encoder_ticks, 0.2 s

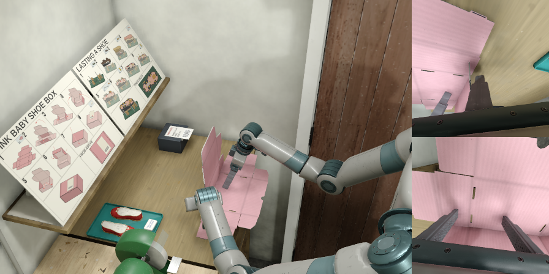R joints 35 5 -2 71 11 -88 -15, 759 -256 898, 32 9 -94, -27 96 0, 110. L joints 46 9 -53 69 41 -57 -3, 764 -39 918, 43 -43 -80, 71 70 1, 0. Torso joints 892. Base. Camera 103 865 2159, 44 -64 -63, -84 -54 -4
2452,2110,2022,2855,2174,1050,1881,110,2569,2155,1447,2835,2518,1399,2014,0,892,0,0,2048

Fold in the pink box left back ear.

2449,2109,2021,2830,2175,1074,1875,110,2544,2167,1431,2927,2461,1354,2117,0,891,0,0,2048
